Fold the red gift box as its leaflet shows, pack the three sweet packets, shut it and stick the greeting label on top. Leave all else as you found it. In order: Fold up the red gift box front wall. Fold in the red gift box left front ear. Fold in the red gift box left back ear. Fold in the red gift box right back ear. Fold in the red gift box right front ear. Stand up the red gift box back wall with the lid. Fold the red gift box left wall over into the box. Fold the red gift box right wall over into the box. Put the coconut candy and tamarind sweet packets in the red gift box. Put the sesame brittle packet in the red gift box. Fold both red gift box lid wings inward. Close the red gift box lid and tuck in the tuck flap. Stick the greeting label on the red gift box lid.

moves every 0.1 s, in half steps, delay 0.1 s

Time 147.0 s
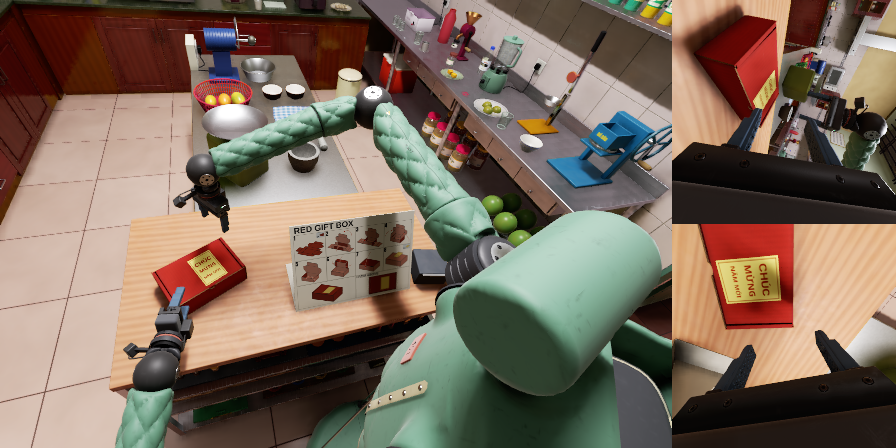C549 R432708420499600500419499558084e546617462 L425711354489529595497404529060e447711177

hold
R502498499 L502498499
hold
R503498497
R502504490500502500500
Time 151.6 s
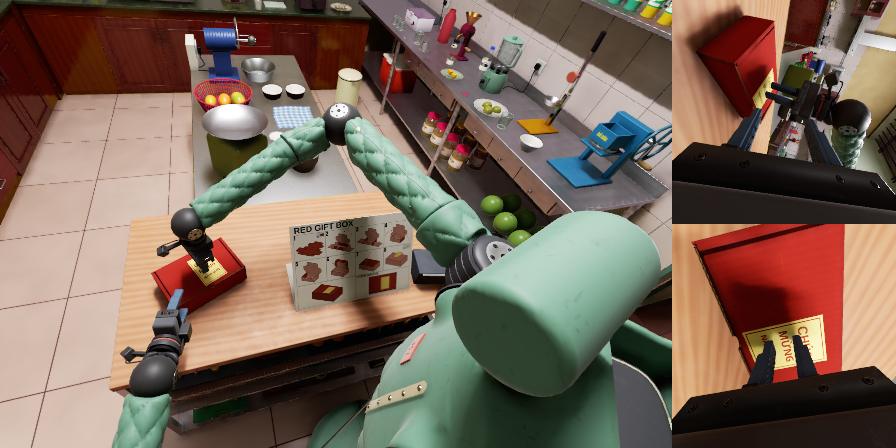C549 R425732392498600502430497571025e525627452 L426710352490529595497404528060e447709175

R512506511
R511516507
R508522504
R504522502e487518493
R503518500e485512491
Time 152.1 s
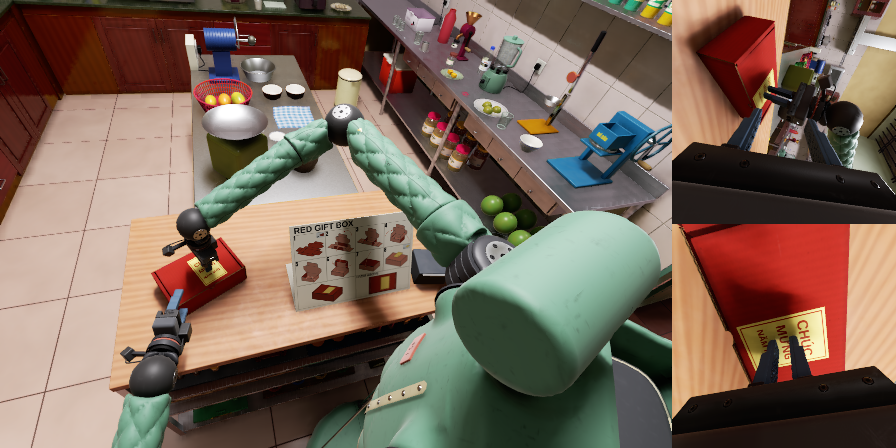C549 R427736394498600502430497571016e527629453 L425710352490529595497404529060e447709175

R503518500
hold
hold
hold
R503508500
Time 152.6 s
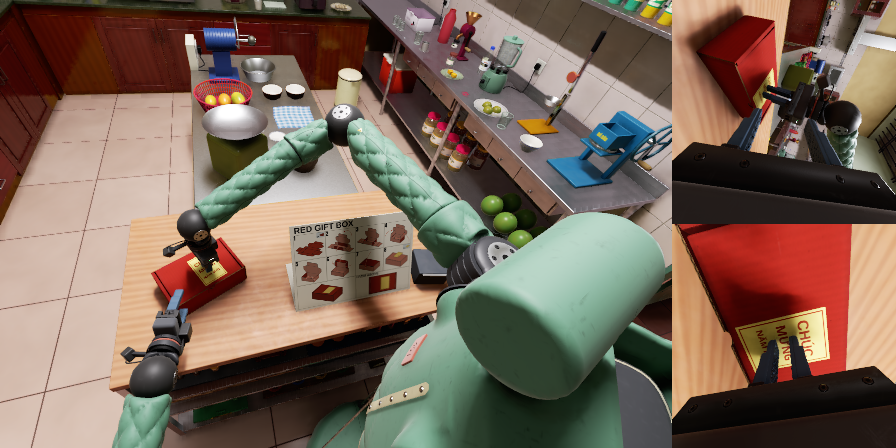C549 R427736394498600502430497571016e526628453 L426710352490529595497404528060e447709175

R504494502
R505468503
R511438507500500503520
R528426519e530466514
R545426533500500500540
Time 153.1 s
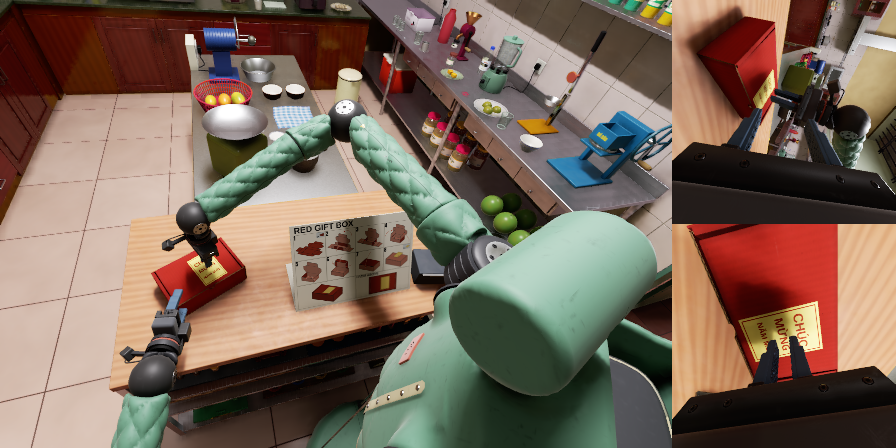C549 R428728396497600502430497571022e529625454 L425710352490529595497404529060e447710175

R555434546499500498524
R557438551500500500519
R553444547e557480523
R547452539499500498506e547482516
R534464529
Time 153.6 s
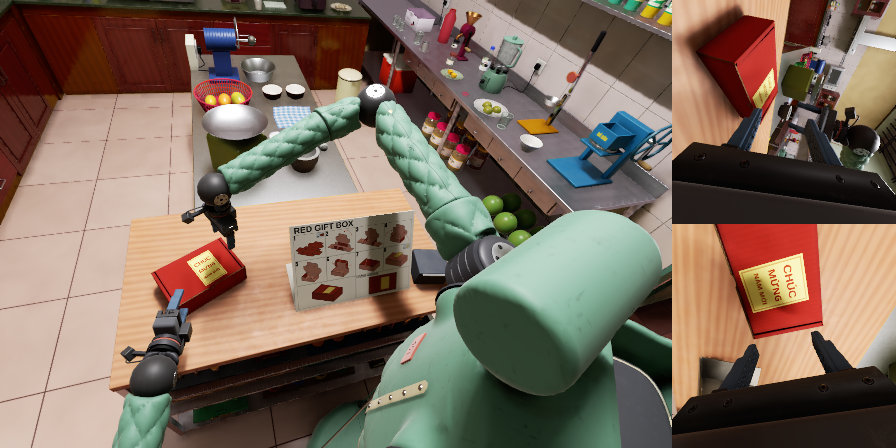C549 R441711408497600502430496571080e548616463 L426710352490529595497404529060e447709175

R521476516
R509486505502500499500
hold
hold
hold
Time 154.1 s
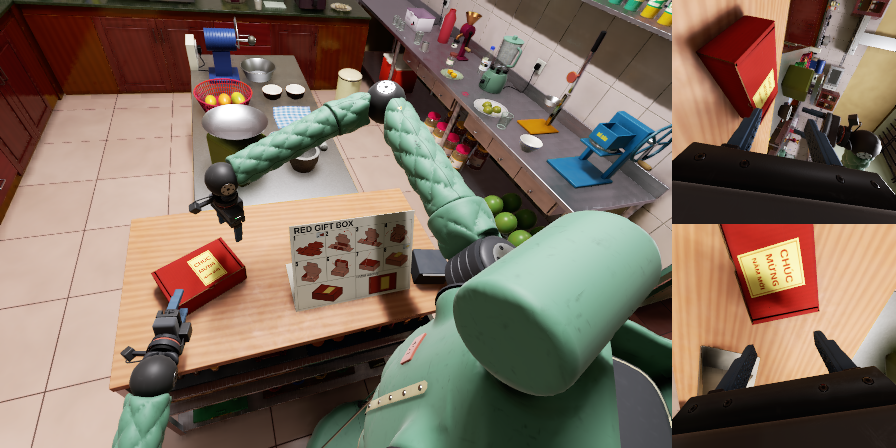C549 R445707411498600502430497571080e554614465 L426710352490529595497404529060e447709175

hold
hold
hold
hold
hold
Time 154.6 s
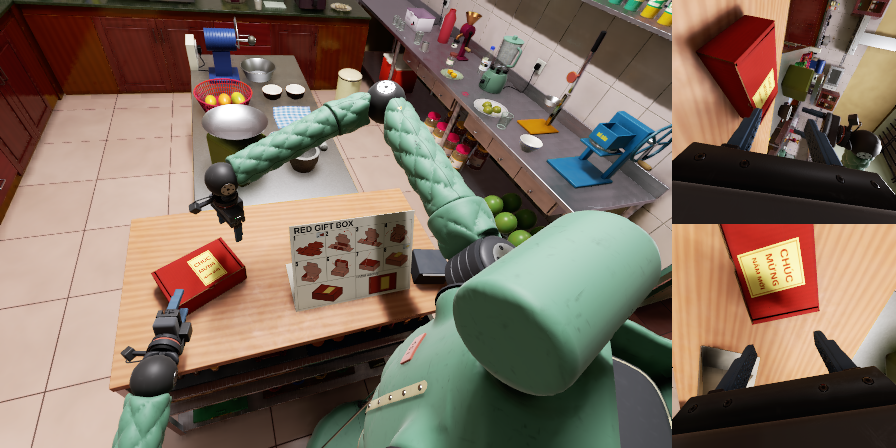C549 R445707411498600502430497571080e554614465 L426710352490529595497404529060e447710175

hold
hold
hold
hold
hold
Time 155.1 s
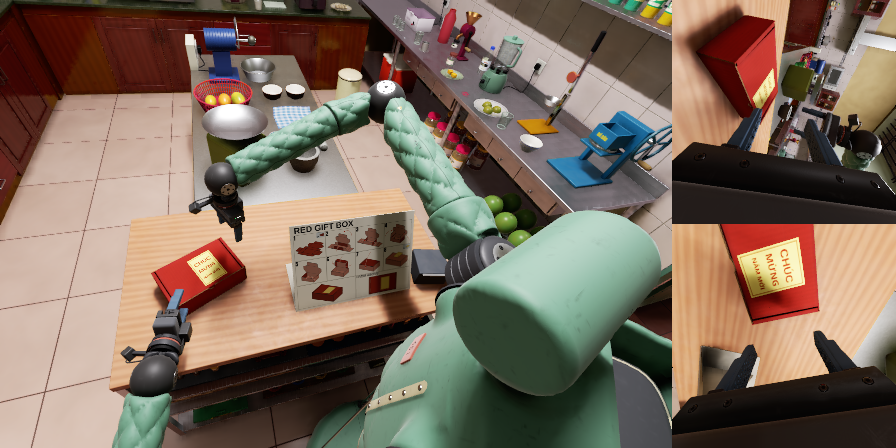C549 R445707411498600502430497571080e554614465 L426710352490529595497404529060e447710175

done
